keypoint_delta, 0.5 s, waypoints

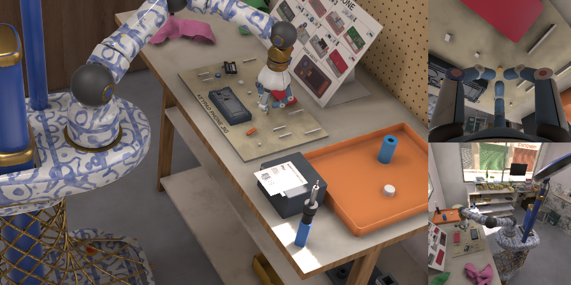R 289 1308 1578, 0 100 0, 54 1 -84, 16, tips 0 -16 133, 14 8 133, -14 8 133. Base. Camera 1351, 7 68 73, 100 -10 0

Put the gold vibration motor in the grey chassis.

R501521500497501502502501495t500500500i500500500m500500500 B500500500
